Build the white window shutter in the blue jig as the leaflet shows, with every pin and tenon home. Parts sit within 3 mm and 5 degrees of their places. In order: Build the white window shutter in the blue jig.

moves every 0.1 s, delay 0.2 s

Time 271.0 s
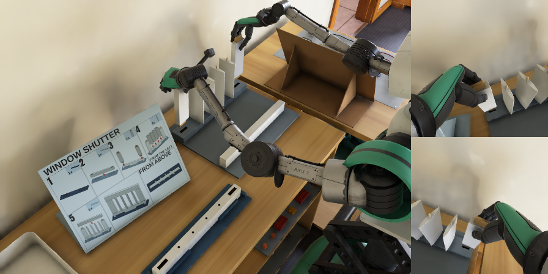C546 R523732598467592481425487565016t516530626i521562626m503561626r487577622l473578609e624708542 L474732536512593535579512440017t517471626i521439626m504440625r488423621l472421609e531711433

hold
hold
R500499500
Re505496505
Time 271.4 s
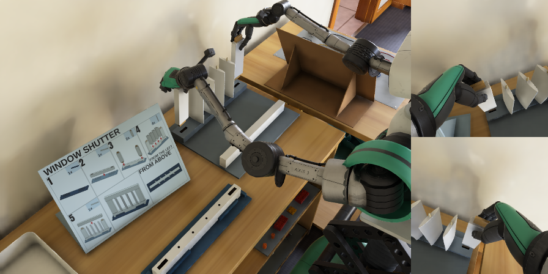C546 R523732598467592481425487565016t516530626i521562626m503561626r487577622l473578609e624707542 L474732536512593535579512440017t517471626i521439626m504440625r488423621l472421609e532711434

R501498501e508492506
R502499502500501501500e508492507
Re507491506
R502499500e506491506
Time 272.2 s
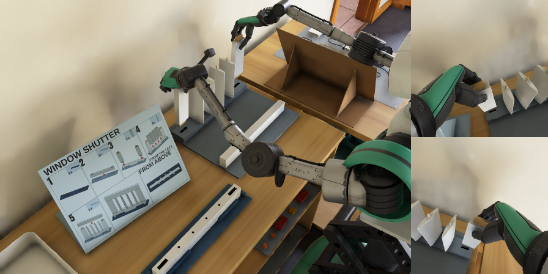C546 R523732598466592481425486565016t516530626i521562626m503561626r487577622l473578609e628702546 L474732536512593535579512440017t517471626i521439626m504440625r488423621l472421609e532711434

hold
hold
hold
R511497492 L506496487
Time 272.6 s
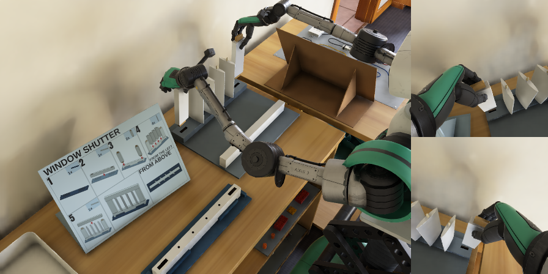C546 R523732598467592481425487565016t516530626i521562626m503561626r487577622l473578609e629700547 L474732536512593535579512440017t517471626i521439626m504440625r488423621l472421609e532711434

R523496484500500499500 L512492472500501499500
R531496474499499499500e552507520 L516489459
R530494464499499499500e548502516 L518487454500502499500
R521496456499499499500e538501510 L517489451
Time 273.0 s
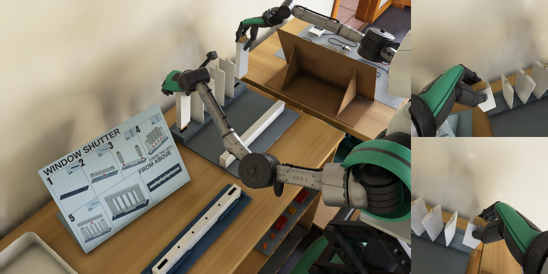C546 R529731594467592481425487565016t516530626i521562626m503560626r487577622l473579609e637702550 L477731529513593535579512439017t517471626i521439626m504440625r488423621l472421609e530715428

R510495451499499499500e525500505 L515489449
R500496447e511499502 L512491448499502498500
R495496446e502499501 L508492447
R491495445500499499500e495499499 L504493447
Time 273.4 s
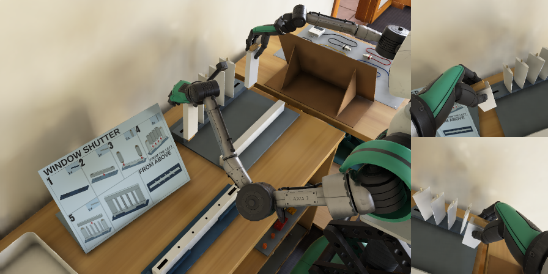C546 R536729576468592480424488564016t516530626i521562626m503560626r487577622l473579609e653702555 L484726508513593535578512438017t517471626i521439626m504440625r488423621l472421609e527723409

R490495446e490498499 L501496446500502499500
R490495446 L497496446500502499500
R490497446 L494499446
R490496446 L492498446
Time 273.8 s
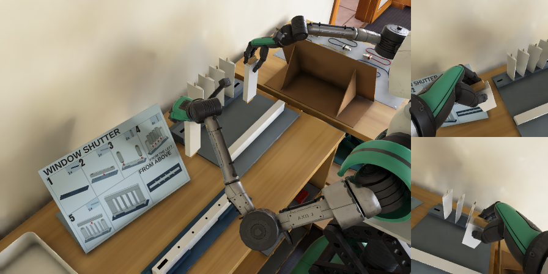C546 R534728556469593479424488563016t516530626i521562626m503560626r487577622l473579609e653702555 L485724489515593534577511437017t517471626i521439626m504440625r488423621l472421609e527724390

R491496447 L491500446499501499500
R491497447 L489500446
R491498446e474497491 L488500447
R491499446e473496490 L489500448
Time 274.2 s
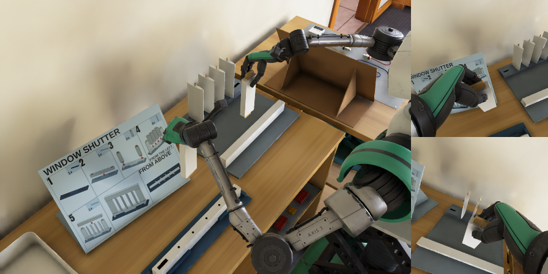C546 R530727534469593479423489563016t516530626i521562626m503560626r487577622l473579609e645702553 L482725468516593533576510436017t517471626i521439626m504440625r488423621l472421609e531723371

R491500446501499500500e470497487 L489500448500501500500
R491502446e469500485 L489501448
R490501447e468501482 L488501448
R490502447e467500479 L488503449
